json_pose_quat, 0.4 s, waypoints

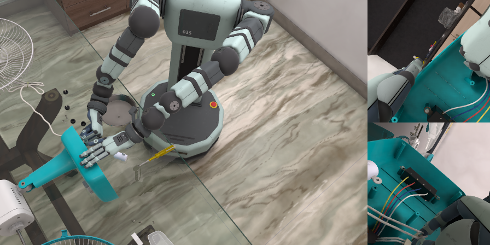R 615 -324 148, 73 -62 -30, 67 73 13, 0, tips 13 32 104, 14 46 106, 5 38 52, -8 37 46. L 656 -226 172, 30 -31 -90, -56 70 -43, 24, tips 47 -87 62, 23 -122 80, 4 -126 89, -15 -121 82. Camera 1059 -27 1133, -51 3 -86, -13 99 11
{"right": {"position": [0.615, -0.324, 0.148], "rotation": [0.568, 0.328, 0.736, -0.167], "gripper": 0.000, "thumb": [0.013, 0.032, 0.104], "index": [0.014, 0.046, 0.106], "middle": [0.005, 0.038, 0.052], "ring": [-0.008, 0.037, 0.046]}, "left": {"position": [0.656, -0.226, 0.172], "rotation": [0.089, -0.327, 0.919, -0.203], "gripper": 0.024, "thumb": [0.047, -0.087, 0.062], "index": [0.023, -0.122, 0.080], "middle": [0.004, -0.126, 0.089], "ring": [-0.015, -0.121, 0.082]}}

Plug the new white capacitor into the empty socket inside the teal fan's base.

{"right": {"position": [0.614, -0.324, 0.148], "thumb": [0.017, 0.054, 0.094], "index": [0.018, 0.024, 0.094]}, "left": {"position": [0.656, -0.226, 0.159], "gripper": 0.025, "thumb": [0.047, -0.087, 0.063], "middle": [0.004, -0.129, 0.086]}}
